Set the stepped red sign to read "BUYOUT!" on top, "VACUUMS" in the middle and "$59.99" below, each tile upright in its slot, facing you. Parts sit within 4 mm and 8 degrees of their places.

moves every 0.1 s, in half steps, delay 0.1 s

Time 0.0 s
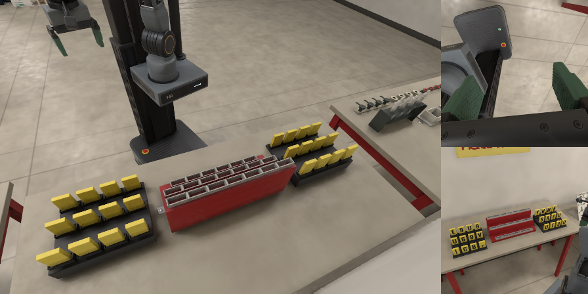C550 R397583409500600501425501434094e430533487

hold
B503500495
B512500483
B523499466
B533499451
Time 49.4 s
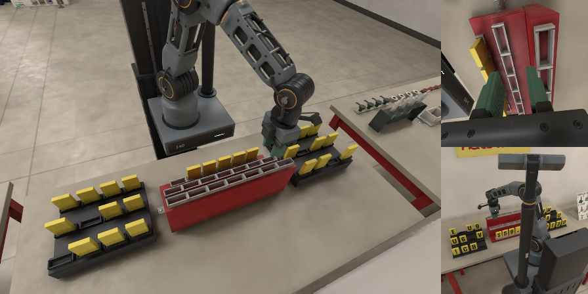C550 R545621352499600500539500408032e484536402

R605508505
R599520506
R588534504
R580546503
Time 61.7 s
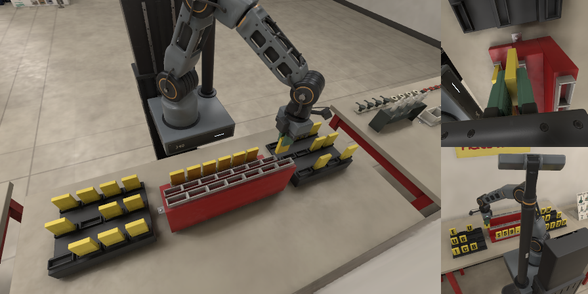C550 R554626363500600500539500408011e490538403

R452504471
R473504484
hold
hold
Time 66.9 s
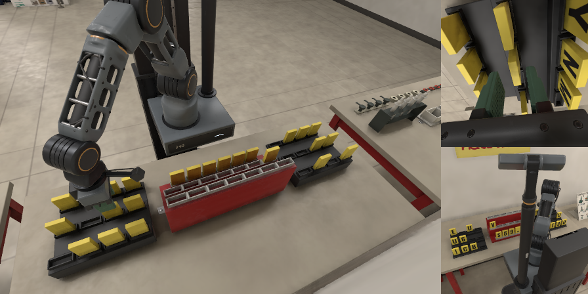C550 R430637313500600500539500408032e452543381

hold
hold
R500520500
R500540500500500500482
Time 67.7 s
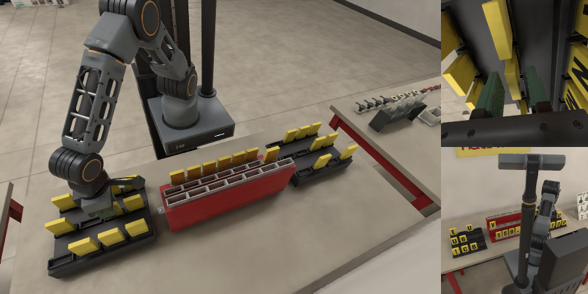C550 R430646312500600500539500408031e451545377

hold
R502498501500500500486
hold
hold
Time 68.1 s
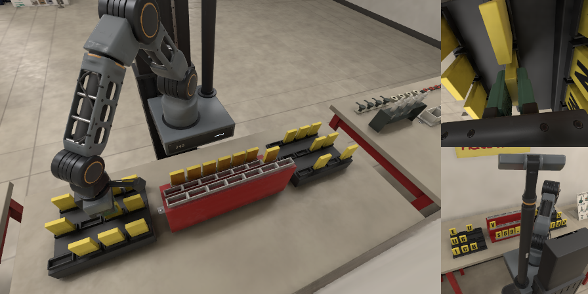C550 R430647312500600500539500408012e451546376

hold
R500498500
R500488500
R500474500
R500448500
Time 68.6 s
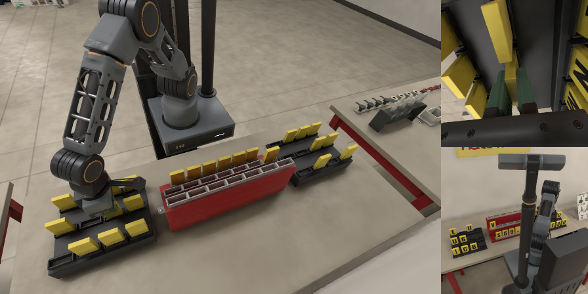C550 R430645312500600500539500408011e451545377

R502428501
R510416503
R523416509
R544434517
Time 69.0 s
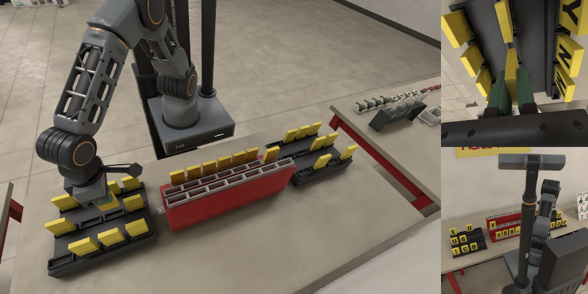C550 R431630313500600500539500408011e453541383

R564458525
R585482533
R600496539
R604502541
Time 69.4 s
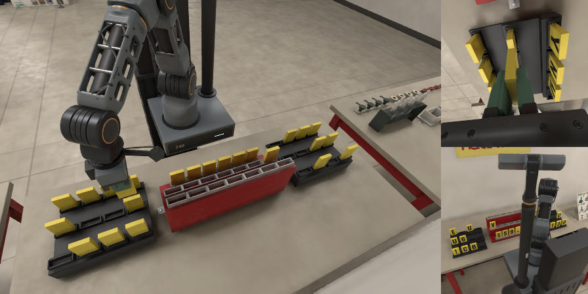C550 R446622318499600500539500408011e459537393

R605504539
R606506541
R606506541
R604506541
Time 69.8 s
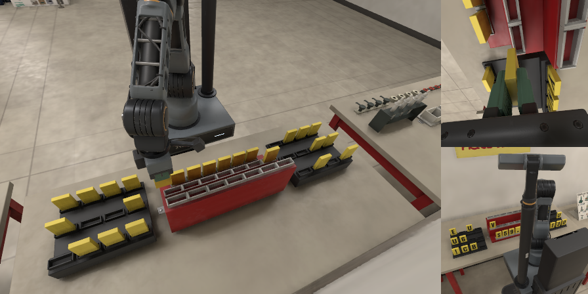C550 R468623327499600500539500408011e465534402

R605506539
R605504539
R606506541
R606506541
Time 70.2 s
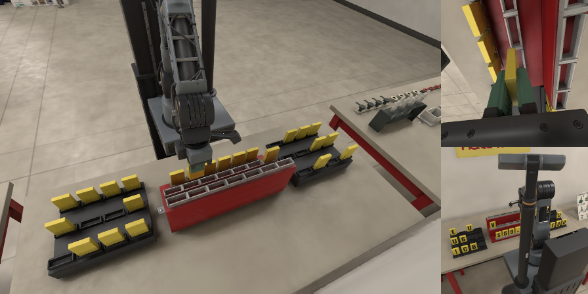C550 R490624336499600500539500408011e468533407

R606506541
R606504541
R605504539
R602506540
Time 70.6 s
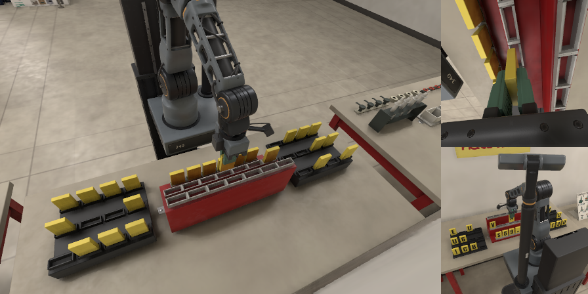C550 R512625345499600500539500408011e471533407

R597506537502500497500
R580506530
R561506523
R537504513
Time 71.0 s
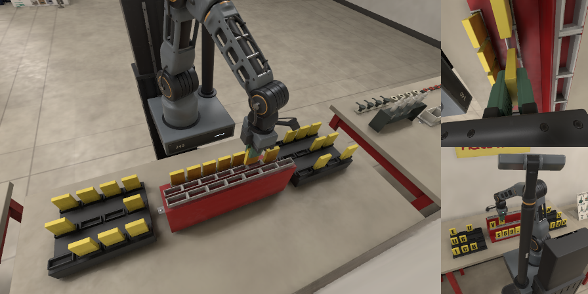C550 R530626352499600500539501408011e478535404

hold
hold
hold
R500510500
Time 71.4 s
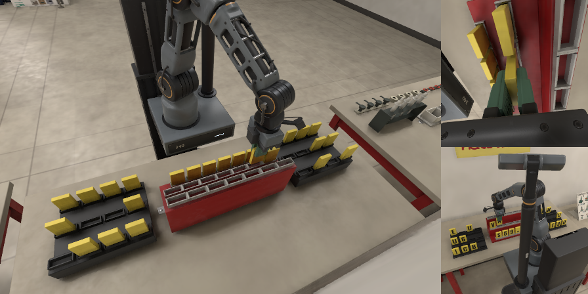C550 R533626353500600501539501408011e480535404

R498520499
R498526499
R500526500
R500522500
